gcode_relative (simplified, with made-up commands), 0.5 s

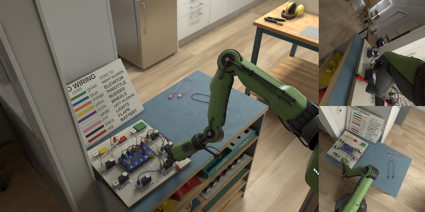R 458 -401 931, 22 -40 -89, 98 11 19, 9, tips 18 30 106, 18 64 108, 7 44 74, -10 40 66. Base. Camera 764 335 1941, -24 -71 -66, -93 36 -4

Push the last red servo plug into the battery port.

G91 G1 X-5.0 Y5.4 Z-21.3 A2.2 B4.2 C2.7 S8.7
